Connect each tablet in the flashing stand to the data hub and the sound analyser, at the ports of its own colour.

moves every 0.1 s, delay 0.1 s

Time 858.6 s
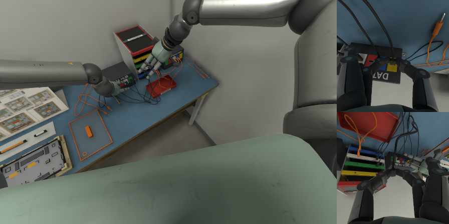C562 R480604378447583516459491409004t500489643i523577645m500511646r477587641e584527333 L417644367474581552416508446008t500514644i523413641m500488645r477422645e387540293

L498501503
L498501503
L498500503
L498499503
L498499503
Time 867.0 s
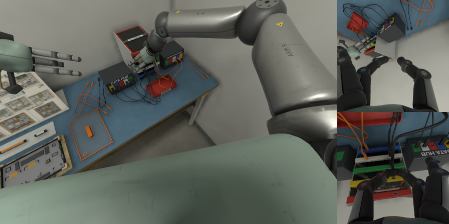C562 R466618400460582540421491439005t500488643i523577645m500511646r477587641e559536338 L402569337512575565401501517019t500519645i523401632m500483646r477398629e358531228

R498498503
R499500504
R499500503
R499501503
R498501502
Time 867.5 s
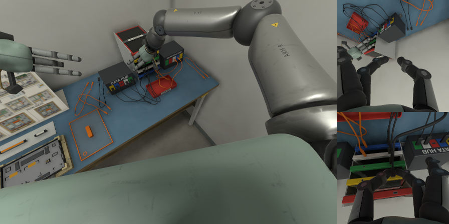C562 R464618402460583539422491438005t500488643i523577645m500511646r477587641e557537338 L402569337512575565401501517019t500519645i523401632m500483646r477398629e358531228

R498501502
R499499502
R500498501
R501497501
R501497501
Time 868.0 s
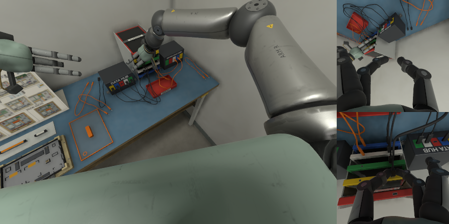C562 R463618404459583539422491438005t500488643i523577645m500511646r477587641e554538338 L402569337512575565401501517019t500519645i523401632m500483646r477398629e359531228

hold
hold
R500499500
R499500502
R499499502
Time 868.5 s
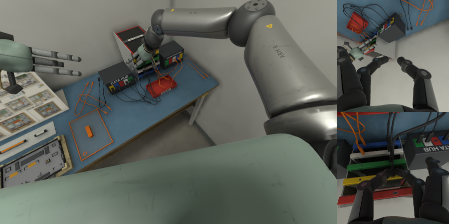C562 R462618404460583539422491438004t500488643i523577645m500511646r477587641e554538338 L402569337512575565401501517019t500519645i523401632m500483646r477398629e358531228

R499498502t500533480
hold
hold
R499498502
R500498501
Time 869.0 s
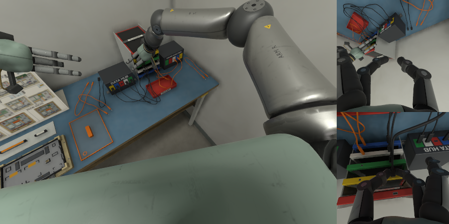C562 R462618405460583539422491438005t500488644i523577645m500510646r477587641e553538339 L402569338512575565401501517019t500519645i523401632m500483646r477398629e358531228

R501498500
R502499499
R503499497
R503499496
hold
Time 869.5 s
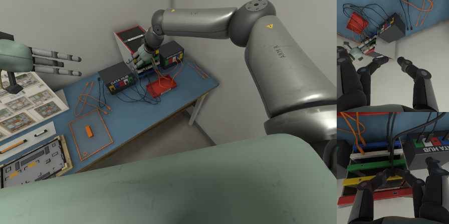C562 R463618404459583539422491438005t500488644i523577645m500510646r477587641e554538338 L402569337512575565401501517019t500519645i523401632m500483646r477398629e359531228

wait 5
R502499499
hold
hold
hold
R502499499
R503499498
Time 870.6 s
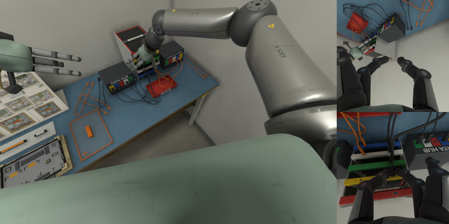C562 R463618404459583539422491438005t500488644i523577645m500510646r477587641e555538338 L402569337512575565401501517019t500519645i523401632m500483646r477398629e358531228

R504499495e500497500
R505499493
R504498494
hold
hold
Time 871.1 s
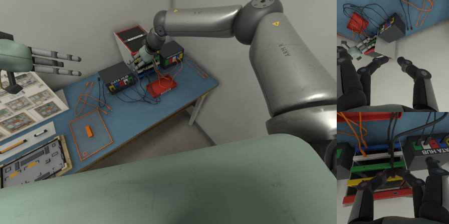C562 R464618402459582539422491438005t500488644i523577645m500510646r477587641e557536338 L402568337512575565401501517019t500519645i523401632m500483646r477398629e358531228

hold
R502501499503500501500
R502502498505501502500
R502502498506501503500
R501502498507501504500
R501502498508501504500
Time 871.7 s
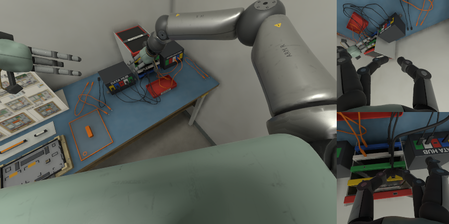C562 R465619402458579545422493438005t500488644i523577645m500510646r477587641e560537339 L402569337512575565401501517019t500519645i523401632m500483646r477398629e358531228

R501502498507501504500
R501502498506500503500
R501501498505500503500
hold
R502499499
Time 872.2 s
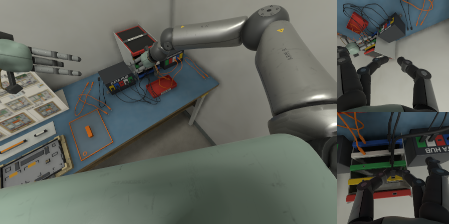C562 R464620401454570554421495439005t500488644i523577645m500510646r477587641e565541339 L402569337512575565401501517019t500519645i523401632m500483646r477398629e358531228

R501499499501500500500
R501499499
hold
R502499500499500500500
R501498500497500498500
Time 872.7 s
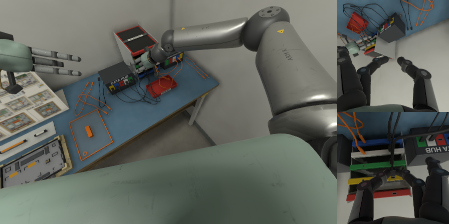C562 R464620401453569555421496439005t500488644i523577645m500510646r477587641e565541339 L402569337512575565401501517019t500519645i523401632m500483646r477398629e358531228

R501497500495500497500
R500496499493500496500
R501496499492499496500
R501496500492499495500
R502497500492500495500
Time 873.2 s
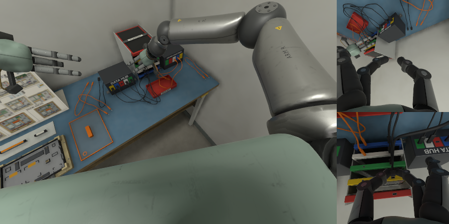C562 R464619401457577547421494439005t500488644i523577645m500510646r477587641e561539339 L402569337512575565401501517019t500519645i523401632m500483646r477398629e358531228

R501496500492500496500
R501496500492500496500
R501497499492499495500
R501497499492499495500
R501497500493500496500
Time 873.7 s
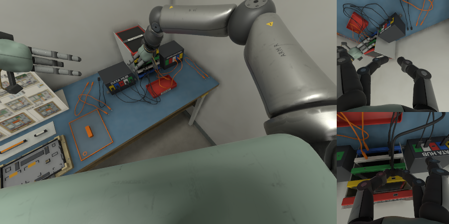C562 R464618402464587534421492439005t500488644i523577645m500510646r477587641e552536338 L402569337512575565401501517019t500519645i523401632m500483646r477398629e358531228

R501497500495500497500
R501497499497500498500
hold
hold
hold
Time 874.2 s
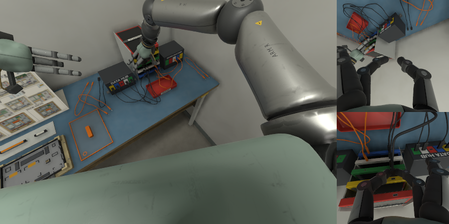C562 R464618402469591527421491439005t500488644i523577645m500510646r477587641e545535337 L402569337512575565401501517019t500519645i523401632m500483646r477398629e359531228

R501499500
R500498502
R499497502
R499497502
R499499502
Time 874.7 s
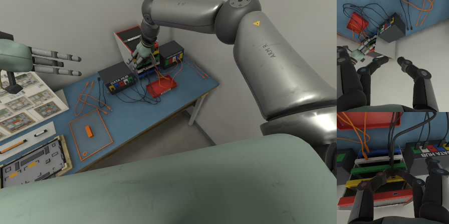C562 R464617403469591527421491439005t500488644i523577645m500510646r477587641e544535337 L402569337512575565401501517019t500519645i523401632m500483646r477398629e359531228

R499501501
R500501501
R500501502
R499502502
R499501502
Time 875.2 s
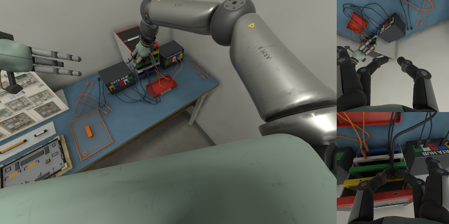C562 R463618404469591527421491439005t500487644i523577645m500510645r477587641e541536336 L402569337512575565401501517019t500519645i523401632m500483646r477398629e359531228

R499500502t500535478m500449448
R499499502
R499498502500500501500
R499497502
hold
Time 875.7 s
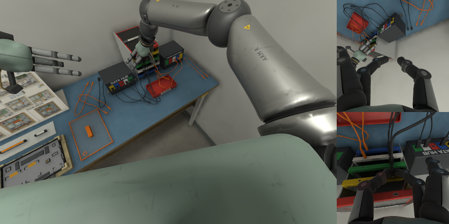C562 R462618405469591526421490439005t500487644i523577645m500510645r477587641e538536336 L402568338512575565401501517019t500519645i523401632m500483646r477398629e358531229

hold
L501499499
hold
R499498502
R498498503
R497498504
R497498505
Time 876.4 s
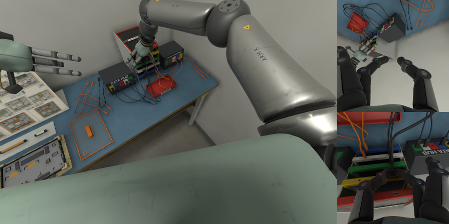C562 R462618405469591526421490439005t500487644i523577645m500510645r477587641e538537336 L402568338512575565401501517019t500519645i523401632m500483646r477398629e358531229

R497497505
R496497505
R497498505
R497497504
R497497505
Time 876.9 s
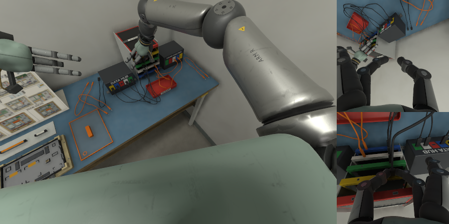C562 R461618406469592526421490439005t500487644i523577645m500510645r477587641e535537336 L402568338512575565401501517019t500519645i523401632m500483646r477398629e358531229

hold
Rt500537474m500450455
hold
hold
R499498503
R500498501t500529483m500457469
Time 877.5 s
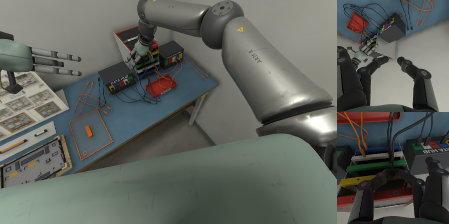C562 R461618407469592525421490439005t500488644i523577645m500510646r477587641e534537336 L402568338512575565401501517019t500519645i523401632m500483646r477398629e358531229

R500498501t500510495m500483492
Rt500499500m500499500r500501500
Rm500500499
Rt500499500m500500499
R500499499500499500500
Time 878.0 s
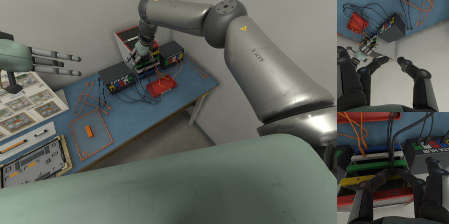C562 R461618407469591526421490439009t500486644i523577645m500513647r477587641e536537336 L402568338512575565401501517019t500519645i523401632m500483646r477398629e358531228

R501498498t500499500m500500499r500499501
R503493496501500501500r500500501
R506487493503500502500m500499500r500499501
R509480489504500503500m500500501e528485504
R512474486505501503500i500505498m500501501r500503498
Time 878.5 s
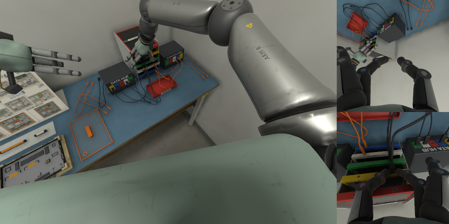C562 R462615405467590528422490439011t500484644i523577645m500513645r477587641e541535336 L402569337512575565401501517019t500519645i523401632m500483646r477398629e359531228

R513470484505500503500i500514492m500502500r500509493
R514470484505500504500t500499500i500514492m500502500r500508494
R516470486504500504500i500513492r500512491
R520470488504500503500t500499501i500513491r500511491
R524470490503500502500t500499501i500511492
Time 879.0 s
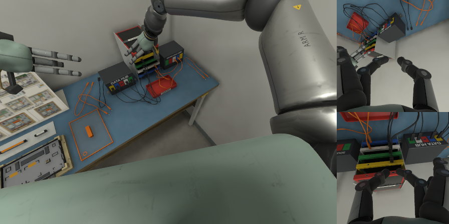C562 R468600398462585536422491438013t500484644i523591638m500515646r477592638e561526337 L402569337512575565401501517019t500519645i523401632m500483646r477398629e358531228

R527472492r500507494e527485493
R527475495501500501500r500504496e524485492
R523481496i500502498r500504496e519492494
R517487498e512496496
R512491499i500502498
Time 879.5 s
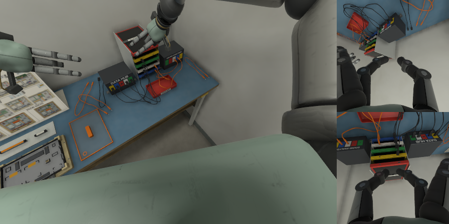C562 R481586395460583539422491438014t500483645i523601631m500515646r477601631e576519333 L402569337512575565401501517019t500519645i523401632m500483646r477398629e358531228

R507495499i500503497
hold
hold
hold
Rt500497501m500504502
Rt500483505m500517505
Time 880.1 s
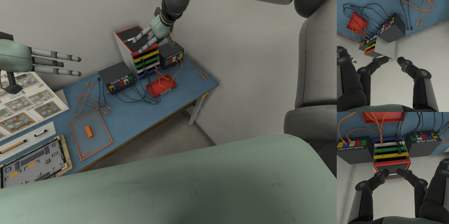C562 R484584395460583539422491438014t500483645i523600631m500515646r477602629e579518332 L402569337512575565401501517019t500519645i523401632m500483646r477398629e358531228

Rt500466505m500538505
Rt500451501m500550500
Rt500455496m500544495
Rm500527494
Rt500482495
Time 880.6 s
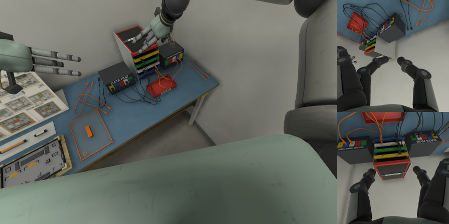C562 R484584395460583539422491438102t500442650i523600631m500562650r477602629e579518332 L402569337512575565401501517019t500519645i523401632m500483646r477398629e358531228

hold
hold
Rt500498499 B503501498
B513502491
B526504482
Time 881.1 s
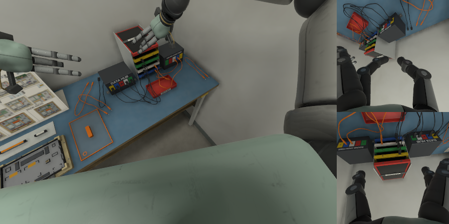C562 R484584395460583539422491438126t500425645i523600631m500574646r477602629e579518333 L402568337512575565401501517019t500519645i523401632m500483646r477398629e358531228

B536506475
B541507472
B541507472
R502498498500500500500 B534506477
L503496493500500501500 B523504484
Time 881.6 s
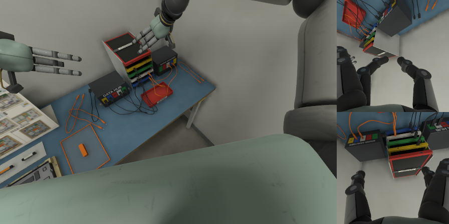C562 R484585395460583539422491438126t500425645i523600631m500574646r477602629e579518331 L402569338512575565401501517019t500519645i523401632m500483646r477398629e359531227

L504495491 B510502492
hold
hold
hold
hold
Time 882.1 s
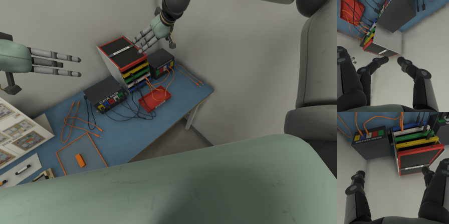C562 R484583395460583539422492438126t500425645i523600631m500574646r477602629e579517333 L402568337511575565401500517019t500519645i523401632m500483646r477398629e358531228

hold
hold
hold
hold
hold
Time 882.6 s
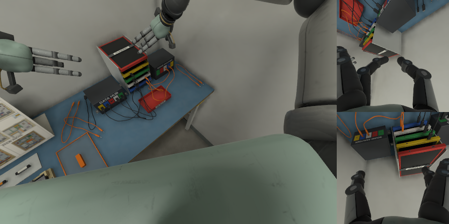C562 R484584395460583539422491438126t500425645i523600631m500574646r477602629e579517332 L402569337511575565401500517019t500519645i523401632m500483646r477398629e359531228

R508504500498502500500t500502500i500502498m500498500 Lt500501499m500499500
R516509502496504499500t500505500m500495500 Lt500505499m500495500
R526514504494507499500t500508500m500491500 Lt500508500m500492500
R534518504492510499500t500510500m500490500 Lt500507500
R541523504489512498500t500511500m500489500
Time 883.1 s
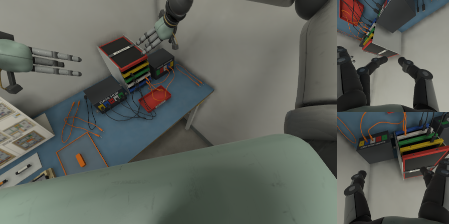C562 R490588396463585537418489443121t500429645i523600632m500569647r477602629e581519332 L402569337511575565401500517025t500522645i523401632m500479646r477398629e359531228

R546526505488514497500t500509500m500489500
R548527506489515496500t500507500m500489500e505509501
R549529506489516495500t500506500m500489500e503508501
R548528506489516495500t500506500m500489500e501510502
R548528506490516495500t500507499m500488495e500510502
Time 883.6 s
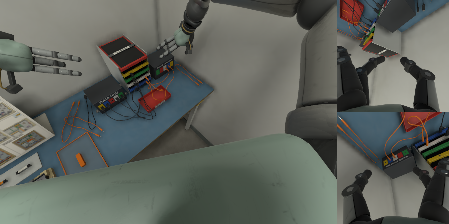C562 R514602400477594526406486470093t500441646i523600632m500552647r477602629e586524332 L402569337511575565401500517034t500527645i523401632m500475646r477398629e358531228

R548528506491516495500t500508499m500488490
R546530506491516495500t500508500m500489487
R536532505493512495500t500509498m500490488
R527536505495509496500t500509495m500490493
R514537506498505498500t500510492m500490497
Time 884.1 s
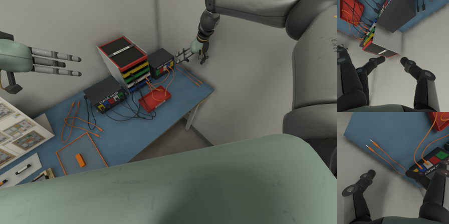C562 R539619403492599513400492500064t500451645i523600632m500533634r477602629e585531334 L402568337511575565401500517034t500527645i523401632m500475646r477398629e358531228

R506538505500503499500t500509489m500490499
R501539504500501499500t500509487m500490499
R499539504t500510491m500489500
R498537505t500509495m500495500
R499533504t500507499m500495500
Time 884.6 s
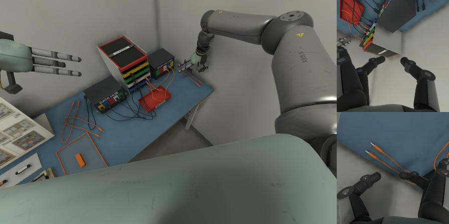C562 R542641407495599511400495505034t500467630i523600632m500519631r477602629e578544337 L402569337511575565401500517034t500527645i523401632m500475646r477398629e358531228

R499524502t500506500
R499516501t500507501
R501507500t500509500
Rt500506500
R501499499t500505499
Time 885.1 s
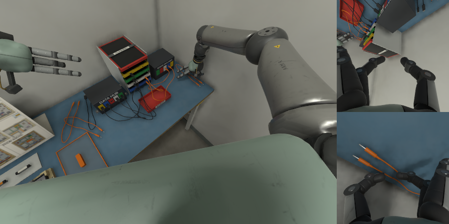C562 R542653408495599511400495505020t500477630i523600632m500514631r477602629e573552337 L402569337511575565401500517034t500527645i523401632m500475646r477398629e358531228

Rt500504499
Rt500501499m500498499
R501501498t500504497i500501499m500491495r500497503
R501503498t500502500i500503497m500501500r500501500
R502504499500499500500t500503499i500502498m500497499r500499501
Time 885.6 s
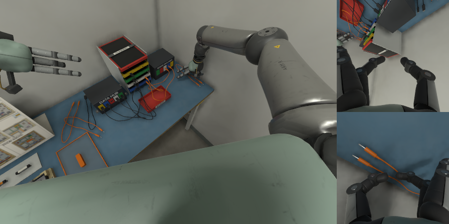C562 R542654408495599511400495505012t500482628i523600632m500512629r477602629e573552337 L402569337511575565401500517034t500527645i523401632m500475646r477398629e358531228

R502504499t500501501i500504496m500505502r500501499e493500501
R501504498500499500500e494501501
R501503499t500500501i500504496r500504497
R502503499500499500500
R502503499r500502498
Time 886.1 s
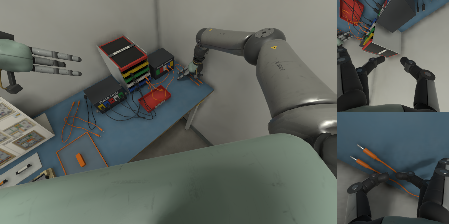C562 R542656409495599511400495504012t500484629i523599632m500514630r477600631e572553338 L402569337511575565401500517034t500527645i523401632m500475646r477398629e358531228

R501504498m500500501
R501504498
R501504499
R501504499
R500503499
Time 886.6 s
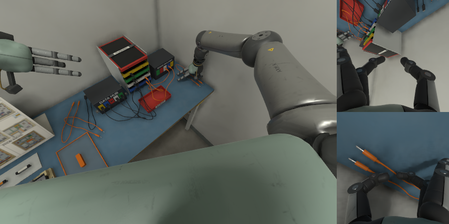C562 R542659409495599511400495503013t500484629i523599633m500514631r477603629e571555337 L402569337511575565401500517034t500527645i523401632m500475646r477398629e358531228

R500503499
R501504498
R501504498
R501504499
R501503499
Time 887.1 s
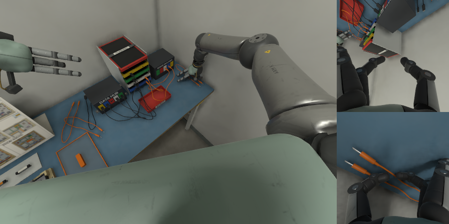C562 R542661409495599511400495503013t500484629i523599633m500514631r477603629e570556337 L402569337511575565401500517034t500527645i523401632m500475646r477398629e358531228

R501499498
hold
R501499499
hold
hold
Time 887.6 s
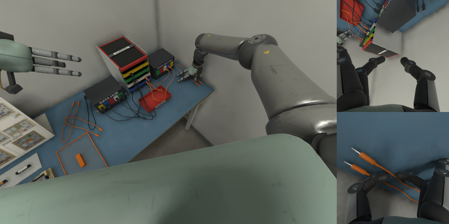C562 R542662409495599511400495503012t500484629i523599633m500514631r477603629e570556337 L402569337511575565401500517034t500527645i523401632m500475646r477398629e358531228

hold
Rt500501501m500498500
Rt500505500m500495500
Rm500495500
Rt500505500m500495500
Rt500504500m500495500
Rt500504500m500495500
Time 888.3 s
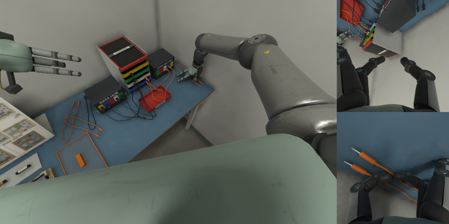C562 R542662409495599511400495503002t500489629i523599633m500509631r477603629e570556337 L402569337511575565401500517034t500527645i523401632m500475646r477398629e358531228

Rt500504500m500494500
R501500499t500504500m500494499
Rt500505500m500494499
Rt500503499m500499499
Rt500502498i500503497m500495497r500499501
